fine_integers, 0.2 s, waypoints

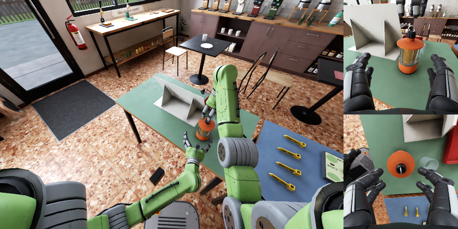R 569 -201 239, 0 0 -100, 77 -63 0, 75, tips 18 -45 147, 18 45 147, -18 45 147, -18 -45 147. L 463 -134 142, 94 -26 -23, -27 -96 -2, 126, tips 18 74 147, 18 -74 147, -18 -74 147, -18 74 147. Base. Camera 110 2 771, 65 3 -76, 4 -100 0
56945,-20124,23934,28368,13405,1,7455,1842,-4532,14665,1842,4522,14691,-1842,4522,14691,-1842,-4499,14676,46316,-13404,14179,23300,-3408,18424,12610,1842,7396,14659,1842,-7405,14655,-1842,-7404,14656,-1842,7402,14657,0,0,0

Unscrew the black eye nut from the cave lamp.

57005,-20108,23969,28405,13402,-35,7510,1842,-4562,14665,1842,4583,14689,-1842,4583,14689,-1842,-4556,14675,45658,-15832,11460,22568,-3934,18254,12610,1842,7400,14657,1842,-7408,14653,-1842,-7408,14653,-1842,7408,14654,-6,20,2
